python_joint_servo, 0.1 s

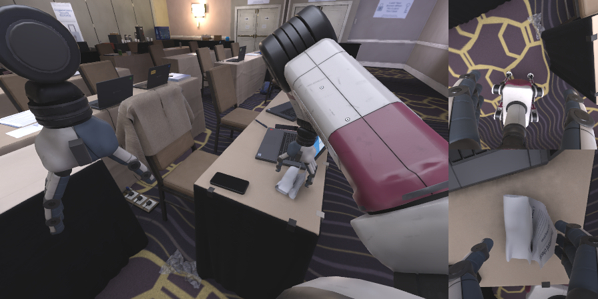R joints 136 15 -50 93 -123 48 -107, 485 -588 50, 4 2 -100, -93 -38 -5, 98, tips 0 -59 145, 23 58 146, 0 57 147, -23 57 147. L joints 141 10 75 90 124 83 -17, 531 -22 270, 0 0 -100, 0 -100 0, 126, tips 0 76 145, 23 -74 147, 0 -74 147, -23 -74 147. Torso joints 123. Camera 219 -53 519, 67 -50 -55, -60 -80 0
right.servo_j([2.382, 0.262, -0.875, 1.622, -2.151, 0.836, -1.865])
right.gripper.move(0.098)
right.move_thumb(0.000, -0.059, 0.145)
right.move_index(0.023, 0.058, 0.146)
right.move_middle(0.000, 0.057, 0.147)
right.move_ring(-0.023, 0.057, 0.147)
left.servo_j([2.461, 0.180, 1.301, 1.576, 2.156, 1.443, -0.293])
left.gripper.move(0.126)
left.move_thumb(0.000, 0.076, 0.145)
left.move_index(0.023, -0.074, 0.147)
left.move_middle(0.000, -0.074, 0.147)
left.move_ring(-0.023, -0.074, 0.147)
torso.move(0.123)

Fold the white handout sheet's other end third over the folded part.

right.servo_j([2.380, 0.234, -0.890, 1.631, -2.165, 0.843, -1.843])
right.gripper.move(0.096)
right.move_thumb(0.000, -0.057, 0.145)
right.move_index(0.023, 0.056, 0.146)
right.move_middle(0.000, 0.055, 0.147)
right.move_ring(-0.023, 0.055, 0.147)
left.servo_j([2.461, 0.182, 1.301, 1.577, 2.155, 1.442, -0.293])
